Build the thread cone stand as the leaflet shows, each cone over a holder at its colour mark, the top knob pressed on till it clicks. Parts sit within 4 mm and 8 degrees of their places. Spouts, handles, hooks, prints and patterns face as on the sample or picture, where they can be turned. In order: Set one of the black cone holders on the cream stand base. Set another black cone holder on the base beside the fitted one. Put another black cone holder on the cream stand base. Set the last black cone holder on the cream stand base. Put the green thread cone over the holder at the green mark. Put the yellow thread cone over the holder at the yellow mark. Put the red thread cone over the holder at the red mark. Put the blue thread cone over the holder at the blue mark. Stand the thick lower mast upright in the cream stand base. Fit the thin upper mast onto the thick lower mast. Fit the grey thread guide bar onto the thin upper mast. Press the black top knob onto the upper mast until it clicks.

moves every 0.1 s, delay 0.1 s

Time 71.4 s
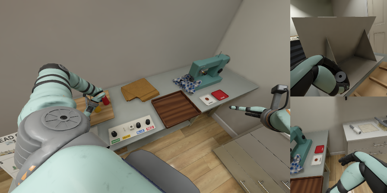C549 R599586305474567569593536500080t513490603i518589604m503590605e632545215 L402646327438575475490525596021t513479604i518447605m504444605e416557330 E532547

L563489491503518508500
L561489487506523505500
L560490484508523499500
L559490482509521493500
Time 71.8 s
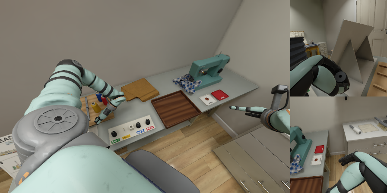C549 R599586304474567569593536500080t513490603i518589604m503590605e632545215 L429642324430571502520516597021t513479604i518447605m504444605e428557337 E532547

L557491481508516486500
L555494480506511483500
L553500482503506487500
L548507486500502492500
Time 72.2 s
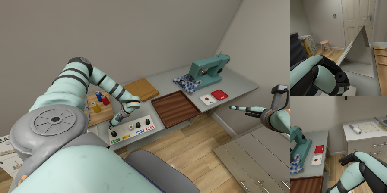C549 R599586304474567569593536500080t513490603i518589604m503590605e632545215 L454640317447582522539501592021t513479604i518447605m504444605e437558340 E532547

L533515493
L517519498
L507512499500499499500
L501503499
